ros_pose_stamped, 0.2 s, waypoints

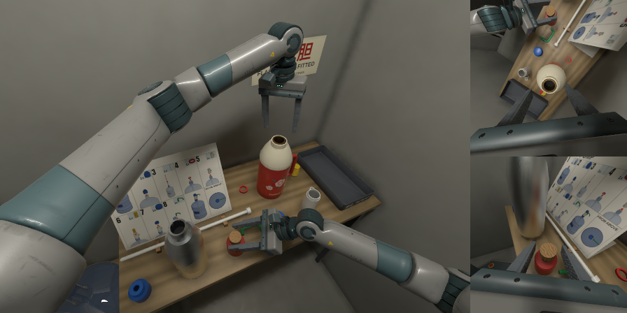R 419 43 89, 2 81 -58, 100 -2 0, 66. L 697 -80 363, -1 -12 -99, 32 94 -11, 85. Base. Camera 138 7 766, 70 8 -71, 12 -99 0
right_pose: {position: {x: 0.4189, y: 0.0428, z: 0.0888}, orientation: {x: -0.636, y: -0.621, z: -0.328, w: 0.320}}
right_gripper: {position: 0.0658}
left_pose: {position: {x: 0.6972, y: -0.0798, z: 0.3626}, orientation: {x: 0.162, y: 0.985, z: -0.058, w: 0.005}}
left_gripper: {position: 0.0853}
base: {forward: 0.0000, left: 0.0000, turn_left: 0.000}

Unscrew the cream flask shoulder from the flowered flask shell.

right_pose: {position: {x: 0.4188, y: 0.0430, z: 0.0889}, orientation: {x: -0.636, y: -0.621, z: -0.327, w: 0.320}}
left_pose: {position: {x: 0.6986, y: -0.0863, z: 0.3592}, orientation: {x: 0.286, y: 0.958, z: -0.009, w: 0.003}}
